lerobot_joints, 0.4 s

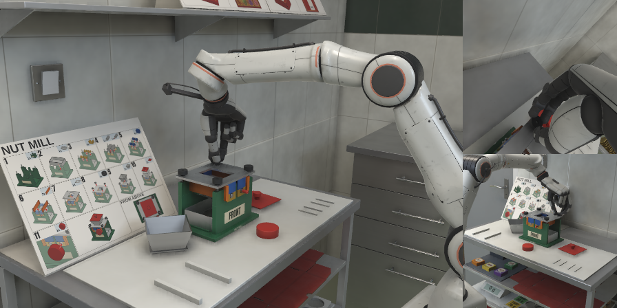R joints -17 26 70 -65 88 57, 741 69 171, 4 -2 -100, 54 -84 4, 10, tips 11 53 174, 35 83 177, 8 85 176, -14 61 80, -31 60 72. Torso joints 408. Base. Camera -190 907 530, 69 -67 -27, -69 -72 2
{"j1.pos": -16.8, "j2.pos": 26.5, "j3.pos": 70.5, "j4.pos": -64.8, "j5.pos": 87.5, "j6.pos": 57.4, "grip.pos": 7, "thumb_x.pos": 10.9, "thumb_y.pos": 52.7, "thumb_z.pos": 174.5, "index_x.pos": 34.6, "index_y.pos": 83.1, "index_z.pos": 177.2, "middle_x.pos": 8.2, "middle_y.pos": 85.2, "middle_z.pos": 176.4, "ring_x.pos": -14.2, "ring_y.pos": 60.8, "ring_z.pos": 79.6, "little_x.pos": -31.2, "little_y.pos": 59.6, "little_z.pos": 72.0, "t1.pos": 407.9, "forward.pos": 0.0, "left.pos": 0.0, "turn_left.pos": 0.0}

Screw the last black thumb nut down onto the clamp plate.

{"j1.pos": -17.3, "j2.pos": 29.0, "j3.pos": 67.0, "j4.pos": -67.7, "j5.pos": 93.2, "j6.pos": 58.3, "grip.pos": 0, "thumb_x.pos": 37.9, "thumb_y.pos": 88.8, "thumb_z.pos": 158.8, "index_x.pos": 30.0, "index_y.pos": 64.3, "index_z.pos": 169.3, "middle_x.pos": 7.4, "middle_y.pos": 69.5, "middle_z.pos": 168.9, "ring_x.pos": -14.4, "ring_y.pos": 60.9, "ring_z.pos": 79.5, "little_x.pos": -30.5, "little_y.pos": 59.3, "little_z.pos": 72.2, "t1.pos": 407.9, "forward.pos": 0.0, "left.pos": 0.1, "turn_left.pos": 0.0}
